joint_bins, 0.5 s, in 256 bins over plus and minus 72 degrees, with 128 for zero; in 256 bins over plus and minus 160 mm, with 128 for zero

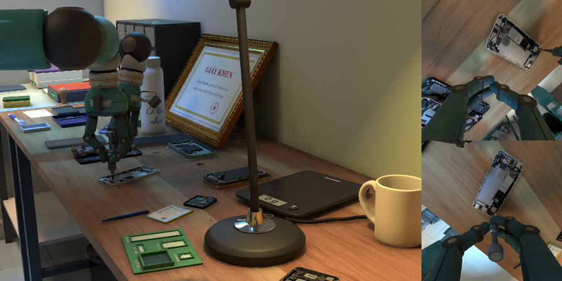R joints 105 56 -76 104 89 -85 112, 496 -113 67, 0 0 -100, 76 -64 1, 4, tips 0 -11 144, 12 11 146, -12 11 146. L joints 103 30 -65 58 -85 95 -88, 557 18 49, -28 -13 -95, -70 -65 29, 0, tips 0 5 145, 12 -3 147, -12 -5 146. Torso joints 382. Base. Camera 172 -1256 391, 43 87 -25, 90 -45 -2

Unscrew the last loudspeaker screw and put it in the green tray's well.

128 128 128 128 128 128 34 0 128 128 128 128 128 128 128 128 128 128 128 128 128 128 128 128 0 128 128 128 128 128 128 128 128 128 128 128 128 128
